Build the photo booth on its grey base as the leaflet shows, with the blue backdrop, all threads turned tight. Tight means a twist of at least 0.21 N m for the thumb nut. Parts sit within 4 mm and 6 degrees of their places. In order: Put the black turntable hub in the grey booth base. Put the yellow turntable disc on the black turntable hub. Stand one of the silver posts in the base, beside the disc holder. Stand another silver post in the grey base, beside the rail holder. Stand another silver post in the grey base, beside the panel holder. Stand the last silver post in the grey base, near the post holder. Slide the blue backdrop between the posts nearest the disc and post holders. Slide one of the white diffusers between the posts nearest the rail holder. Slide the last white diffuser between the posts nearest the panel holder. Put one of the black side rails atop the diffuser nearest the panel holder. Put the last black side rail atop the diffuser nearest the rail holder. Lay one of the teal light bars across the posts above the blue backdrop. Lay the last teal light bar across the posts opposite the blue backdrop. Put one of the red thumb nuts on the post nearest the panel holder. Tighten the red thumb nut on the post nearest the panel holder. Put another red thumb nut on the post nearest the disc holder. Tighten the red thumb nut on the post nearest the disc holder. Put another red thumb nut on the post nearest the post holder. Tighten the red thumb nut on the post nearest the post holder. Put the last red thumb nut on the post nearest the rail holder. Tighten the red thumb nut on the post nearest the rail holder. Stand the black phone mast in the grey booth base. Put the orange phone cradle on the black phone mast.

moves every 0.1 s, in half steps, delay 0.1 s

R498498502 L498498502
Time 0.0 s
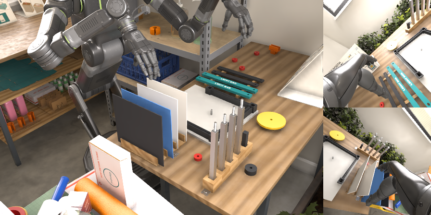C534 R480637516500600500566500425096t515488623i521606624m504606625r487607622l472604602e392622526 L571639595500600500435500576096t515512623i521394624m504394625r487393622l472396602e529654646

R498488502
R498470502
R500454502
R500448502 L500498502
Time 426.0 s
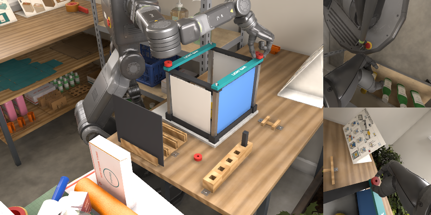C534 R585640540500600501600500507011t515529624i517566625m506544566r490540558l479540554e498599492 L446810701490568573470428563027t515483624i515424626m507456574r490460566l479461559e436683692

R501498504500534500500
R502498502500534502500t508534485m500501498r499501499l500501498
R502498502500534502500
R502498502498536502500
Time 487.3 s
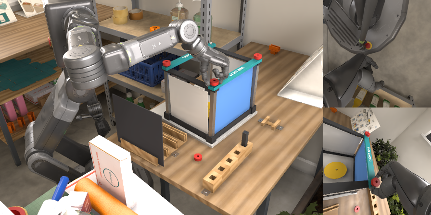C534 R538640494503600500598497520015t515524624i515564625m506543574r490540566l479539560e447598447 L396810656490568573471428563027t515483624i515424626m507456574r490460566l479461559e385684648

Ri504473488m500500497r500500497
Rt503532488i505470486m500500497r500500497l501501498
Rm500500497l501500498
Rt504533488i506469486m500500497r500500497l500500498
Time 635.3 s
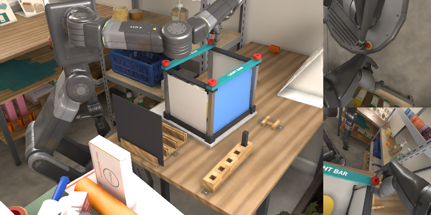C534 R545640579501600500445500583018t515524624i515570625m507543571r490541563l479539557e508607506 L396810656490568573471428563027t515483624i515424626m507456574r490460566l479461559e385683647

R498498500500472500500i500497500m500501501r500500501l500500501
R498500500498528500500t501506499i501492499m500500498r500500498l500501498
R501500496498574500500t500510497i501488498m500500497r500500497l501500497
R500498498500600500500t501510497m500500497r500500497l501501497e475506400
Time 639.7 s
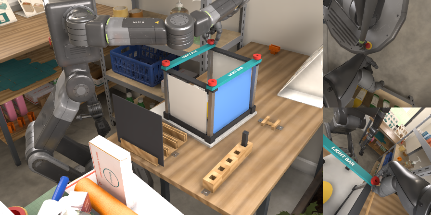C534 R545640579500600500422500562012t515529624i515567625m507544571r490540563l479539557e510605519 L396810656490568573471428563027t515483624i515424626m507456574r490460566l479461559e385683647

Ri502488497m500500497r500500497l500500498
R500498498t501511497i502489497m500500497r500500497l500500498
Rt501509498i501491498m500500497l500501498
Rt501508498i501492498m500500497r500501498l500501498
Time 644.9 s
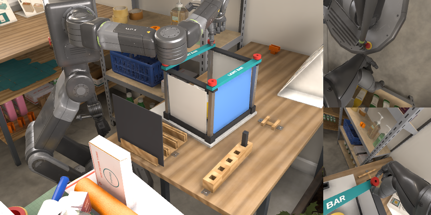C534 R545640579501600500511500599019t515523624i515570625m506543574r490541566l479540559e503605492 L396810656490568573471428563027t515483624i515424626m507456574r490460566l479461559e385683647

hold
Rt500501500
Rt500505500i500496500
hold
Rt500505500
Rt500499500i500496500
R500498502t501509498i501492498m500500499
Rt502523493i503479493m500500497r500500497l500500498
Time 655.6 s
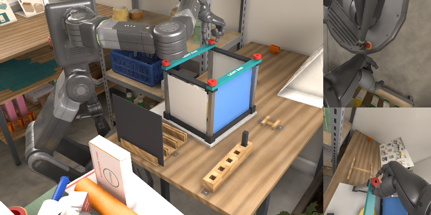C534 R545640579500600500587500549021t515522624i515572625m506543574r490540566l478539559e502601491 L396810656490568573471428563027t515483624i515424626m507456574r490460566l479461559e385683647

Rt500504500i500496500m499500500r500500501
Ri500497500m500500501r500500501
Rt500501500i500499500
Rt500505499i500496499m500500499r500500499l500500499
Rt501510498i501491498m500500497r500500497l500500497
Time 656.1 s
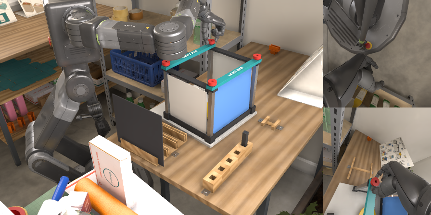C534 R545640579500600500587500549016t515525624i515568625m506543574r490540566l479539559e502601491 L396810656490568573471428563027t515483624i515424626m507456574r490460566l479461559e385683647

Rt501512497i501489497m500500497
Rm500500497r500500497l501500497
R502498502t501512497i501490498m500500497r500500497
Rm500500497r500500497l500500498
Rm500500497r500500497l500500498
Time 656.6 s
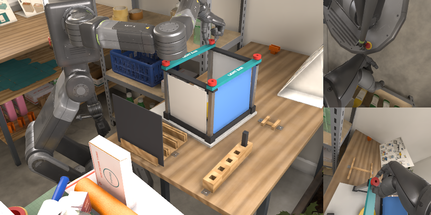C534 R545640579500600500587500549012t515527624i516565625m506543570r490540562l479539556e502601491 L396810656490568573471428563027t515483624i515424626m507456574r490460566l479461559e385683647

Rm500500497r500500497l500500498
hold
Rt501511497i501492497m500500497r500501498l500501498
Rt501507499i501495499m500500499l500500499
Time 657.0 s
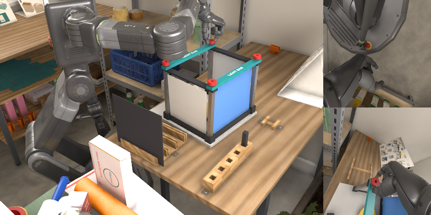C534 R545640579500600500587500549012t515526624i516564625m506543566r490540558l479540553e502601491 L396810656490568573471428563027t515483624i515424626m507456574r490460566l479461559e385683647

Rt500501500i500499500m500500501r500500501l500500501
Rt500499500i500501500
Rt500499500i500501500
Rt500499500i500502500
Rt500498500i500503500
Rt500497500i500503500
hold
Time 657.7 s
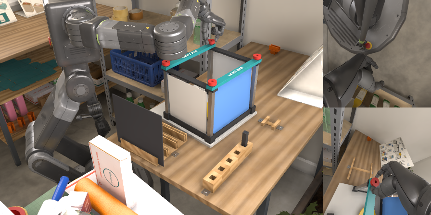C534 R545640579500600500587500549018t515523624i516568625m506543566r491540559l479540554e502601491 L396810656490568573471428563027t515483624i515424626m507456574r490460566l479461559e385683647

Rt501499500i500502500m500500503r500500502l500500502
Ri499502500m500500505r500501503l501499503
Ri499502500m500500506r500500504l501498503
Rm500500502r499501503l500499503
Ri500501500m500500502r499500502l500500502
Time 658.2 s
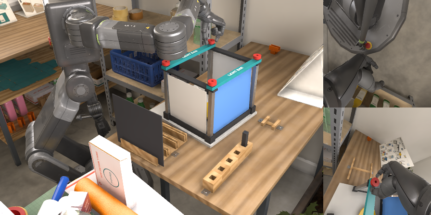C534 R545640579500600500587500549021t515521624i515571625m506543571r491540563l479539557e502601491 L396810656490568573471428563027t515483624i515424626m507456574r490460566l479461559e385683647

Rm500500502r500500502
Rr500500502l500501501
hold
R500500500500498500500m500501501l500500501
R498500500500494500500
R498500500500484500500
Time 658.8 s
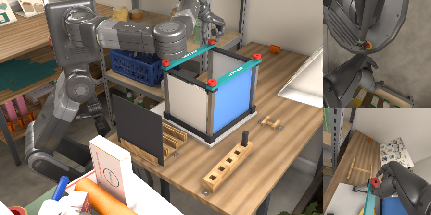C534 R545640579500600500587500549021t515521624i515572625m506543574r490540566l479539559e502601491 L396810656490568573471428563027t515483624i515424626m507456574r490460566l479461559e385683647

R500498502500474500500t500502500i500499500
R502498500500472500500t500504500i501497500
R500498502500476500500t500501500i500500501
R500498502500486500500t500504499i500496499
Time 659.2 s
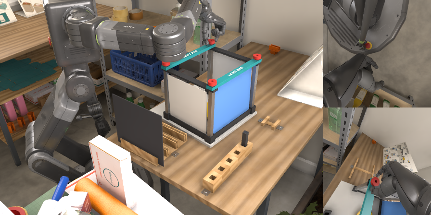C534 R545640579500600500579500561019t516523624i515571625m506544574r490540566l479539560e501602490 L396810656490568573471428563027t515483624i515424626m507456574r490460566l479461559e385683647

R500498500500494500500t499499500i499500500
hold
hold
R500500502
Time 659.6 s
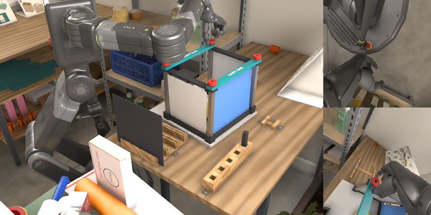C534 R545640579500600500575500566019t515523624i515571625m506544574r490540566l479539560e501602489 L396810656490568573471428563027t515483624i515424626m507456574r490460566l479461559e385683647

hold
hold
R500500502
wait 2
R502500502t500504500i500495500
Rt500505500
Rt500505500i500494500
Rt500499500i500494500
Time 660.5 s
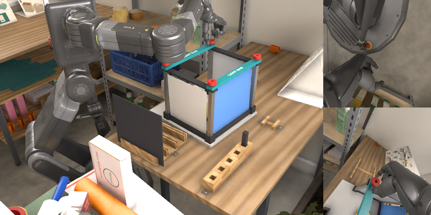C534 R545640579500600500575500566016t515525625i515567626m506544574r490540566l479539560e501602489 L396810656490568573471428563027t515483624i515424626m507456574r490460566l479461559e385683647

Rt500504499i500496499
Rt502518495i503483494m500500498r500500498l500501498
Rt503532489i505472488m500500497r500500497l501500497
Rt504538484i506467484m500500497r500500497l501501497
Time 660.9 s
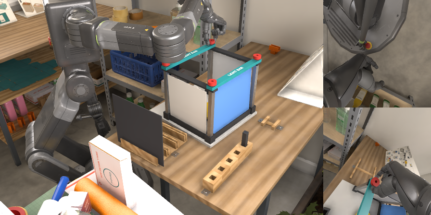C534 R545640579500600500575500566013t515525624i515564625m506544574r490540566l478539559e501602489 L396810656490568573471428563027t515483624i515424626m507456574r490460566l479461559e385683647

Rm500500497r500500497l501501497
Rm500500497r500500497
Rt503536485i505467484m500500497r500500497l500500498
Rm500500497r500500497l500500498
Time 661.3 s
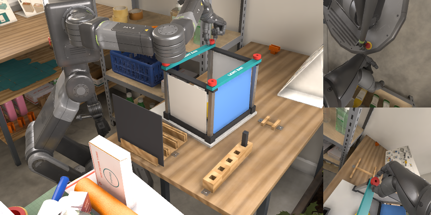C534 R545640579500600500575500566011t516528624i516564625m507544570r490540561l479540555e501602489 L396810656490568573471428563027t515483624i515424626m507456574r490460566l479461559e385683647

hold
Rm500500497r500501497l500501498
R500498502500510500500
R500498502500524500500m500500497l500501498e503490506
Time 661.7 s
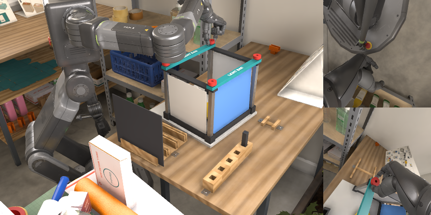C534 R545640579500600500575500566011t516527624i515564625m507544566r490541558l478541552e501602489 L396810656490568573471428563027t515483624i515424626m507456574r490460566l479461559e385683647

R502498502500532500500
R502498502500534500500m500501498r500501499
R500498500500536500500
R502498500498536500500
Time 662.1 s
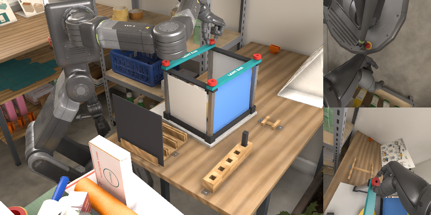C534 R545640579500600500587500549011t511528624i516564625m507545563r490542556l478542551e502601491 L396810656490568573471428563027t515483624i515424626m507456574r490460566l479461559e385683647

R502498500498536500500t510535485r499501499
R502500500498536500500
R500498500500536500500t514535485
R500498498500536500500
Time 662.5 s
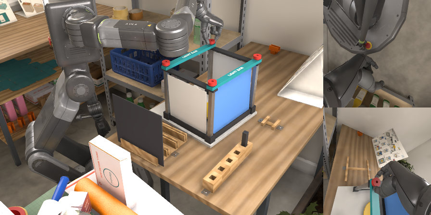C534 R545640579500600500596500526010t506528623i517563625m507545563r490543556l478542551e504600495 L396810656490568573471428563027t515483624i515424626m507456574r490460566l479461559e385683647

R500498498500528500500t518535485e507490521
R500498498498520500500
R500498498500496500500t521536485
hold
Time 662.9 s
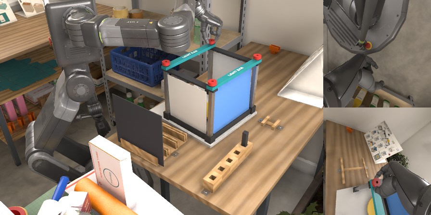C534 R545640579500600500599500510010t505529623i517562625m507545563r489543556l478542551e505599499 L396810656490568573471428563027t515483624i515424626m507456574r490460566l479461559e385683647

hold
Rt521537483i505470485
hold
Rt514525492i502479492
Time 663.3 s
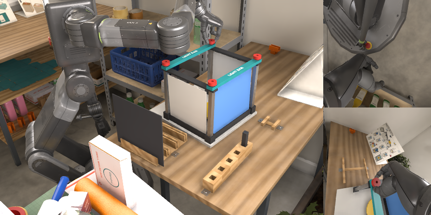C534 R545640579500600500599500516011t507528624i516562625m507545563r489543556l478542551e505600498 L396810656490568573471428563027t515483624i515424626m507456574r490460566l479461559e385683647

Rt503506499i501495499
Rt499500500i501500500
Rt499499500i501501500
R500500500500500500500t501499500i501502500
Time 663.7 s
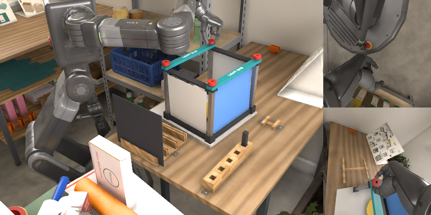C534 R545640579500600500599500515014t506526624i516564625m507545563r489543556l478542551e505600498 L396810656490568573471428563027t515483624i515424626m507456574r490460566l479461559e385683647

Rt501498500i501502500
Rt503493500i500507500m500499503r500499502l500499501
Rt506491500i499510500m500499507r501497503l501497503
Rt508492500i498507500m500498507r500498506l501498505
Rt505498500m500500506r500499504
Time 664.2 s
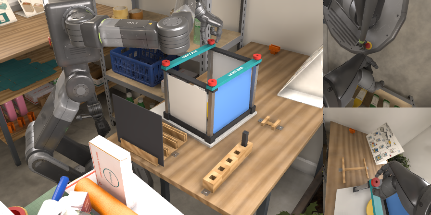C534 R545640579500600500599500515023t509519624i517571625m507544566r490541558l478540552e505600498 L396810656490568573471428563027t515483624i515424626m507456574r490460566l479461559e385683647

Rt502502500m499500504l500500502
Rm499500503r500500502l500500502
Rm500500502
Rr500500502
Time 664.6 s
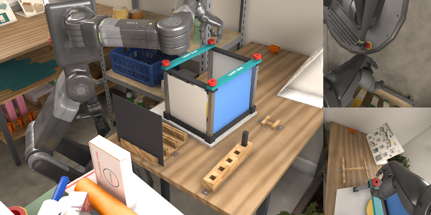C534 R545640579500600500599500515025t514518624i515574625m506543573r490540562l478539557e505600498 L396810656490568573471428563027t515483624i515424626m507456574r490460566l479461559e385683647

R500498500r500500502l501500502
Rt501501500r500500502
Rr500500502
Rl500500501
R500498500
hold
R500498500
R500498500
hold
Rt500498500i500502500
R500482500
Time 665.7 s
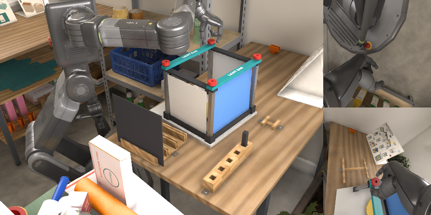C534 R545640579500600500599500515024t515519624i515574625m506543574r490540566l479539560e505599497 L396810656490568573471428563027t515483624i515424626m507456574r490460566l479461559e385683647

R500458500t500500501i500499500
R503440494t500504500i500495500
R504436482500496500500t500505500
R510452453500490500500t500502500i500499500
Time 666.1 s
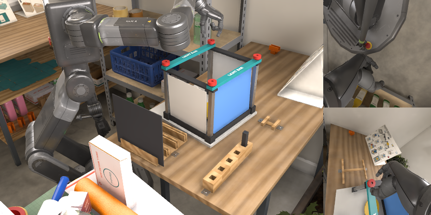C534 R545632578500600500599500516023t515520624i515573625m506543574r490540566l479539560e505597498 L396810656490568573471428563027t515483624i515424626m507456574r490460566l479461559e385683647

R516472421500484500500t501511498i501490498m500500499r500500499l500500499
R522494396500478500500t500501500i500499500m500500501r500500501l501500500
R523502388500476500500t500507499i500492499m500500499r500500499l500500499
R523504388500476500500t499496501i499504501m500500501r500500501l500500501
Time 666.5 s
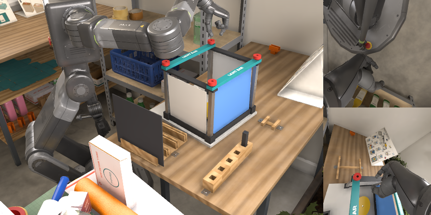C534 R548627562500600500596500527014t516526624i516568625m507543574r490540566l479539559e499597486 L396810656490568573471428563027t515483624i515424626m507456574r490460566l479461559e385683647

R523502390500476500500
R523502390500476500500
R523502388498476500500e441504440
R523504390498476500500
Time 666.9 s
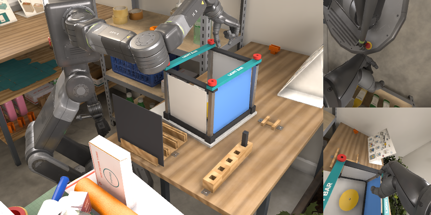C534 R553628540500600501590500543018t515524624i515570625m507543574r490540566l478539560e487600470 L396810656490568573471428563027t515483624i515424626m507456574r490460566l479461559e385683647

R525502390500476500500
R525504390500476502500
R525502390500476500500
R523502390498476500500
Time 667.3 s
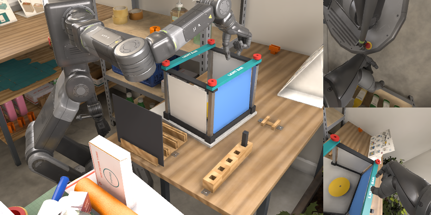C534 R557629518500600500582500557018t515523624i515570625m507543574r490540566l478539560e478601461 L396810656490568573471428563027t515483624i515424626m507456574r490460566l479461559e385683647

R523504390498476500500
R522508392498476500500
R524516394500474500500
R523536404500476500500
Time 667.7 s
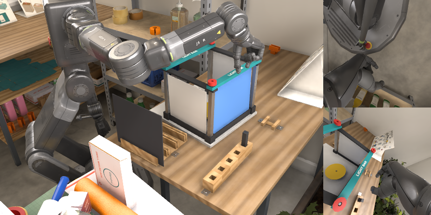C534 R561630496500600500572500570018t515523624i515570625m507543574r490540566l478539560e474602459 L396810656490568573471428563027t515483624i515424626m507456574r490460566l479461559e385683647

R519562420498482500500
R514586443498488500500
R508600469e498514498
R504610488
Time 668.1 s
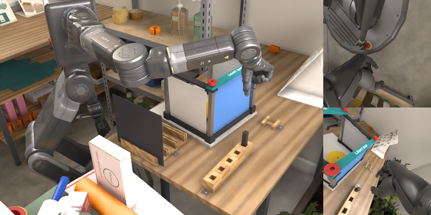C534 R564643481500600501563500577018t515523624i515570625m507543574r490540566l478539560e476604460 L396810656490568573471428563027t515483624i515424626m507456574r490460566l479461559e385683647

R500610498
R500606502
R500596502
R502574502
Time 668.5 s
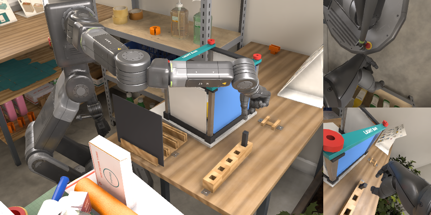C534 R564665480500600500563500577018t515523624i515570625m507543574r490540566l478539560e476608460 L396810656490568573471428563027t515483624i515424626m507456574r490460566l479461559e385683648

R500556502
R501532504
R499514504
hold
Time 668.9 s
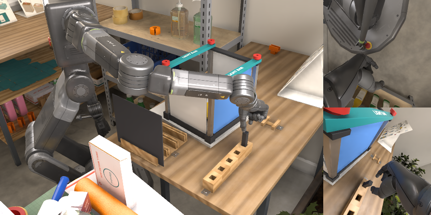C534 R564675480500600500563500577018t515523624i515570625m507543574r490540566l478539560e476612461 L396810656490568573471428563027t515483624i515424626m507456574r490460566l479461559e385683648

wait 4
R501498504
hold
hold
R502498502
hold
hold
R502508502
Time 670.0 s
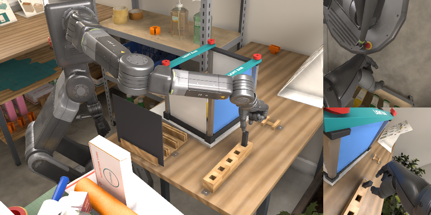C534 R564675480500600500563500577018t515523624i515570625m507543574r490540566l478539560e477612461 L396810656490568573471428563027t515483624i515424626m507456574r490460566l479461559e385683648

R500522502
R500532502
R502534502498500500500t500502500i500499500
R502534502t500506500i500495500
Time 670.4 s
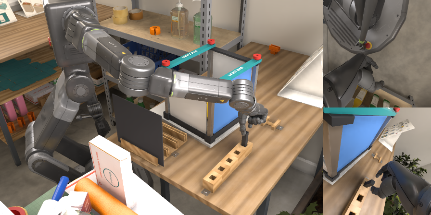C534 R564680480500600500563500577018t515523624i515570625m507543574r490540566l478539560e477613462 L396810656490568573471428563027t515483624i515424626m507456574r490460566l479461559e385683648

R501530504
R500520502t500505500i500495500
Rt500504500i500495500
Rt500504500i500495500
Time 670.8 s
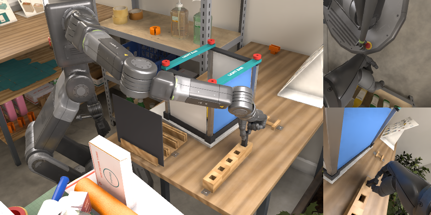C534 R565685480500600500563500577009t515530624i515565626m507543574r490540566l478539560e478616463 L396810656490568573471428563027t515483624i515424626m507456574r490460566l479461559e385683648

Rt500504500i501494500
Rt500504500i501494500
Rt500502499i500497499
R502500502t501513495i502488495m500500498r500500498l501500498
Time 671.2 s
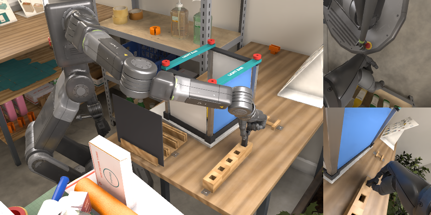C534 R565685480500600500563500577005t515532625i516560626m507543574r490540566l478539560e478616463 L396810656490568573471428563027t515483624i515424626m507456574r490460566l479461559e385683648

Rt503523491i504478490m500500497r500500497l501500497
Rt503528488i505474488m500500497r500500497
Rm500500497r500500497l501500497
Rt503526489m500500497r500500497
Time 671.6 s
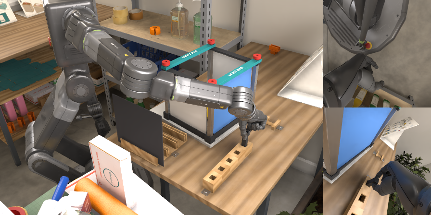C534 R565685480500600500563500577002t515534624i516559625m507544571r490540563l479539557e478616463 L396810656490568573471428563027t515483624i515424626m507456574r490460566l479461559e385683648

Rm500500497r500500497l501500497
R500498502m500500497r500500497
R500490502m500500497l500500498
R500464502m500500497r500501497l500501498
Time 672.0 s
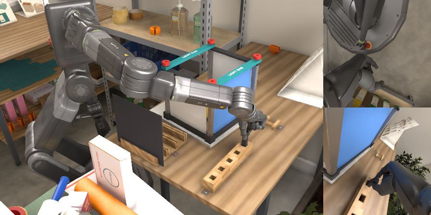C534 R565685480500600500563500577002t515534624i516559625m507544568r490540560l480539554e478616463 L396810656490568573471428563027t515483624i515424626m507456574r490460566l479461559e385683648

R502432502
R502404502t504526489m500500497e490464487
R499386504r500501499l500501499e490458487
R499378504
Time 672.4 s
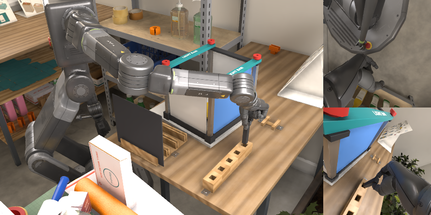C534 R565672480500600500563500577002t515534624i516559625m507544564r490541558l479540552e476612461 L396810656490568573471428563027t515483624i515424626m507456574r490460566l479461559e385683648

R499380504m500501499r499501499
R502380502
R501378504r500501499l500501499
R499380508
